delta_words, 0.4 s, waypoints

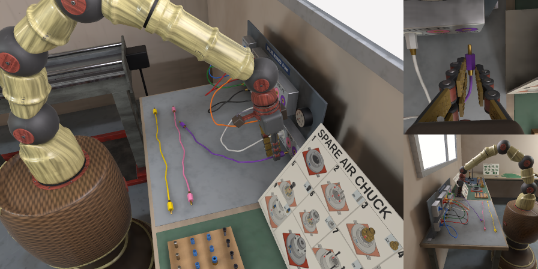R 161 638 616, 20 98 4, 20 0 -98, 13. Base. Camera 1506, -6 66 75, 100 9 0

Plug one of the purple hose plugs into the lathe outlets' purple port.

R right 9 down 8 away 2 tipaway 0 close 13 B500500500
